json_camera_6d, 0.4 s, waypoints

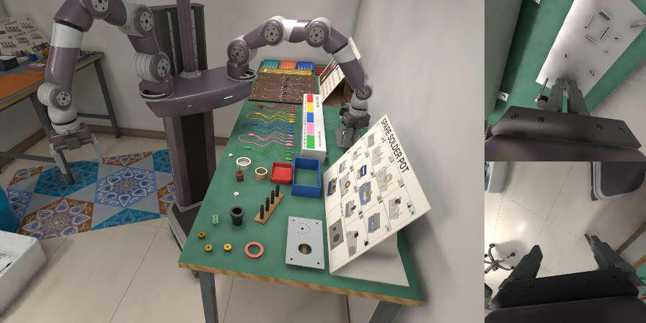R -499 6 918, 0 81 59, 86 -30 42, 94. L 458 -91 1248, -1 81 59, 99 -9 14, 14. Base. Camera 1482, 0 -81 -58
{"right": {"position": [-0.499, 0.006, 0.918], "rotation": [-0.513, -0.504, 0.695, 0.858, -0.299, 0.417], "gripper": 0.094}, "left": {"position": [0.458, -0.091, 1.248], "rotation": [-0.168, -0.581, 0.797, 0.986, -0.090, 0.142], "gripper": 0.014}, "base": [0.000, 0.000, 0.000]}

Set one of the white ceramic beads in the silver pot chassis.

{"right": {"position": [-0.499, 0.006, 0.918], "rotation": [-0.513, -0.503, 0.696, 0.858, -0.299, 0.417], "gripper": 0.094}, "left": {"position": [0.458, -0.089, 1.249], "rotation": [-0.168, -0.581, 0.797, 0.986, -0.092, 0.141], "gripper": 0.029}, "base": [0.000, 0.000, 0.000]}
